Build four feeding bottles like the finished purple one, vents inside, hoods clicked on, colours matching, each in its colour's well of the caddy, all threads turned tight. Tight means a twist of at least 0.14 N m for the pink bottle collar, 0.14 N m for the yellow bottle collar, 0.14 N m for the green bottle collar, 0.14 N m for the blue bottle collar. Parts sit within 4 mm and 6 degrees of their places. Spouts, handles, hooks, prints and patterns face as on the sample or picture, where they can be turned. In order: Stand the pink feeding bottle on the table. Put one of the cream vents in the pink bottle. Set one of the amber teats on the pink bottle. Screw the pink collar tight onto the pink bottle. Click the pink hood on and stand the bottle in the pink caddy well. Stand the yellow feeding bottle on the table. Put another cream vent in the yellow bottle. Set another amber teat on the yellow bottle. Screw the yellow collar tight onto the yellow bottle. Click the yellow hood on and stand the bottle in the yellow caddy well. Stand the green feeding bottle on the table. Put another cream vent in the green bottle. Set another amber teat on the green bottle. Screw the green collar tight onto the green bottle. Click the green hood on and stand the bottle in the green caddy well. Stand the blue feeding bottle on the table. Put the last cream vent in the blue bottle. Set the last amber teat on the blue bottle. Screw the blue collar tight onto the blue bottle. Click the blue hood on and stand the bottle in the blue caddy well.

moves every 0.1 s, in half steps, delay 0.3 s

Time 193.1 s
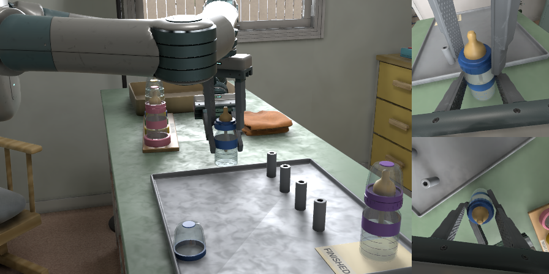C518 R511586529503600505414500550066e491528443 L512600525512550414401500486056e445545640

R496502501489500506500
R496502501489500506500
hold
R497500500497500502500
R497500500498500501480
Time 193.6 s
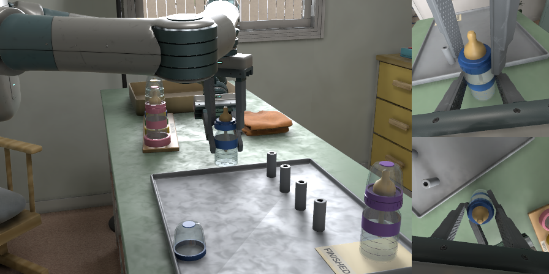C518 R511586529502600502413500550067e491527444 L512600525512550414401500486056e445545640

hold
hold
hold
hold
hold
hold
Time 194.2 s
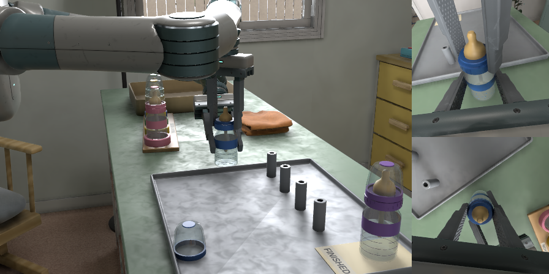C518 R511586529500600500414500550055e492527446 L512600525512550414401500486056e444545640

R497502500500508500500
R497504500500546500500
R497504500500590500500
R497504500500626500500e501498504
R498504501500644500500
R498504501500650500500
R498504501500652500500e501496504 Le503498498
R497504500499652498500
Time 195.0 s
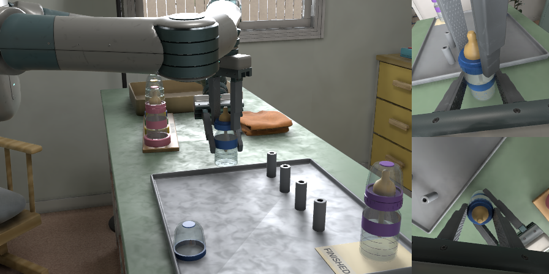C518 R511586529500600500438500578055e492527446 L512600525512550414401500486056e445545640

R497504500500652497500
R497504500500652497500
R497504500500652500500e501500504
R498504501500652500500
R498504501500652500500
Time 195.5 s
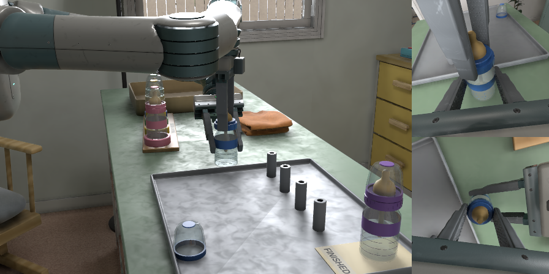C518 R511586529500600500526500597055e492527446 L512600525512550414401500486056e444545640

R497504500500652500500e502494506
R497504500500652500500
R497504500500652500500
R497504500499652498500
R497504500499652498500
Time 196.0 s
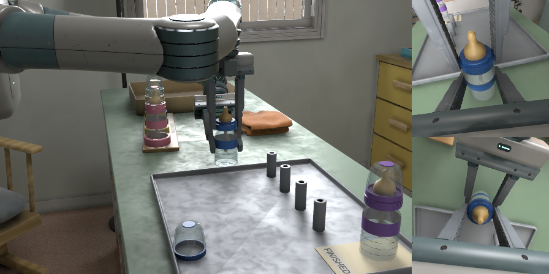C518 R511586529500600500599500516055e491528446 L512600525512550414401500486056e444545640

R497504500499652498500
R497504500500652500500e501498504
R497504500500652500500
R497504500500652500500
R497504500500652500500
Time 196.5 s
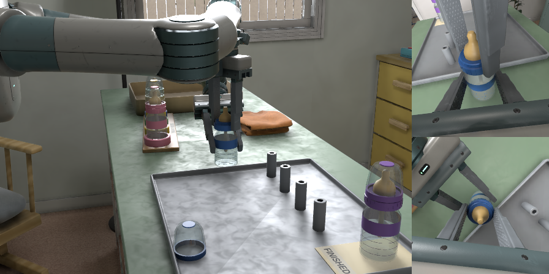C518 R511587529500600500563500422055e492528446 L512600525512549414401500486056e444545640

R497504500500652500500e501500504
R497504500500652500500
R497504500500652500500
R497504500500644500510e502494506
R497504500500606500508
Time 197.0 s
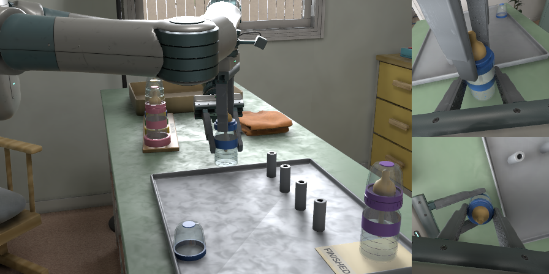C518 R511587529500600500464500407055e491529446 L512600525512550414401500486056e444545640

R498502501
hold
R498500501500500500500
R497500500500456500500
R497500500500410500500
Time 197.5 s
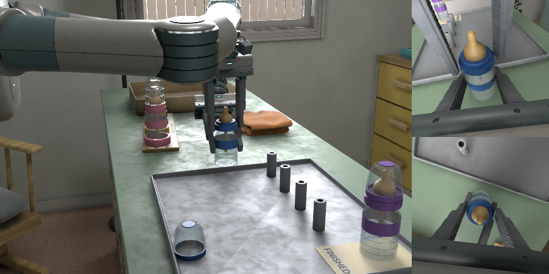C518 R511587529500600500406500465065e491529446 L512600525512550414401500486056e445545640

R497500500500374500500
R498500501500358500500
R498500501500352500500e501494504
R498500501500352500500
R497500500499350498500
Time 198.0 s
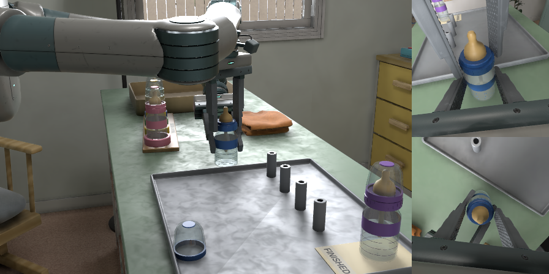C518 R511587529500600500424500436063e491529446 L512600525512550414401500486056e445545640

R497502500499350498500
R497502500497350500500e502490506
R498502501498350501500
R498500501498350501500
R498498501500350500500
